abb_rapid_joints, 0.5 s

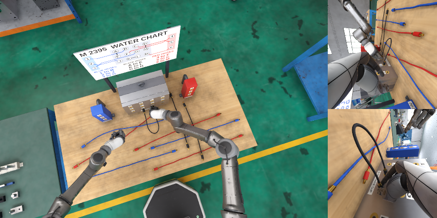R joints 74 39 -100 71 27 -3 9, 840 -91 60, 70 -5 -71, 7 100 1, 0, tips 18 44 132, 18 69 136, 7 49 68, -11 46 60. L joints 74 64 -99 96 -8 -1 35, 735 177 141, 74 -2 -67, 2 100 0, 14, tips 15 -29 135, 17 -72 136, 6 -47 80, -11 -43 71. Torso joints 734. Base. Camera 509 -47 1350, 23 -8 -97, -30 -95 1
T_ROB_R: MoveAbsJ [73.5,38.9,-99.8,70.6,27.0,-3.1,9.0], vmax, fine, tool0;
T_ROB_R: g_MoveTo 0.0;
T_ROB_R: Set_thumb [17.7,44.1,132.2];
T_ROB_R: Set_index [17.6,68.7,136.2];
T_ROB_R: Set_middle [7.1,48.6,67.6];
T_ROB_R: Set_ring [-11.3,46.4,59.8];
T_ROB_L: MoveAbsJ [74.1,63.6,-99.0,96.2,-7.8,-0.9,35.0], vmax, fine, tool0;
T_ROB_L: g_MoveTo 13.9;
T_ROB_L: Set_thumb [15.0,-29.3,134.6];
T_ROB_L: Set_index [16.5,-72.2,135.5];
T_ROB_L: Set_middle [6.4,-46.5,79.7];
T_ROB_L: Set_ring [-10.9,-43.5,70.9];
Set_torso [733.8];
Set_base [0.0,0.0,0.0];

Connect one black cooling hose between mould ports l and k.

T_ROB_R: MoveAbsJ [71.3,39.3,-97.5,69.5,25.0,0.0,4.0], vmax, fine, tool0;
T_ROB_R: Set_thumb [22.4,80.7,111.1];
T_ROB_R: Set_index [26.3,17.6,107.6];
T_ROB_L: MoveAbsJ [74.0,63.6,-98.9,96.3,-7.8,-0.9,35.0], vmax, fine, tool0;
T_ROB_L: Set_thumb [15.3,-28.9,133.8];
T_ROB_L: Set_index [16.0,-72.1,135.5];
T_ROB_L: Set_middle [6.7,-46.7,79.7];
T_ROB_L: Set_ring [-10.9,-43.4,70.8];
Set_base [0.1,0.1,0.0];
